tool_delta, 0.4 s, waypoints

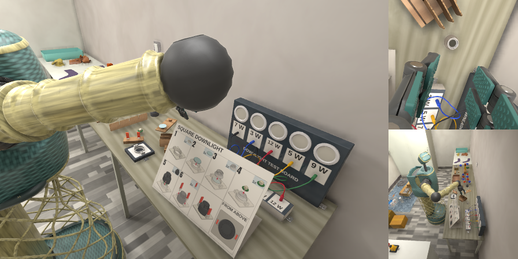R -12 423 834, 28 93 23, 71 -37 60, 44. Base. Camera 685, 2 53 85, 100 -4 0

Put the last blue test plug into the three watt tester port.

R502498499500500500500 B500500500
